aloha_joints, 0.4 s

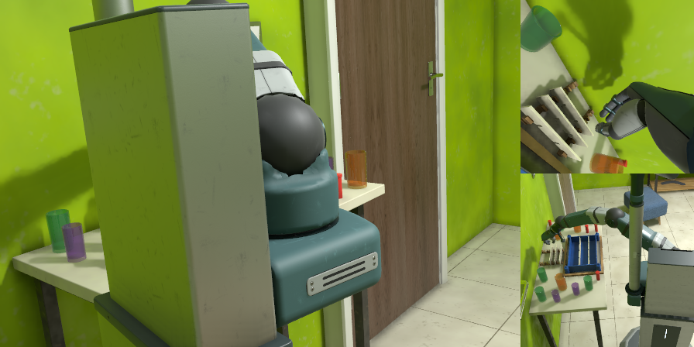R joints -72 56 59 22 -40, 304 734 143, 43 8 -90, -23 97 -2, 12, tips 15 33 125, 21 60 125, 4 60 125. Torso joints 612. Base. Camera -359 -552 411, 56 80 -22, 80 -59 -8
[-1.263, 0.978, 1.025, 0.388, -0.699, 0.12, 0.015, 0.033, 0.125, 0.021, 0.060, 0.125, 0.004, 0.060, 0.125, 0.612, 0.000, 0.000, 0.000]

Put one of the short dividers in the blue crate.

[-1.270, 1.141, 0.870, 0.375, -0.734, 0.12, 0.015, 0.033, 0.125, 0.021, 0.060, 0.125, 0.004, 0.061, 0.125, 0.612, 0.000, 0.000, 0.000]
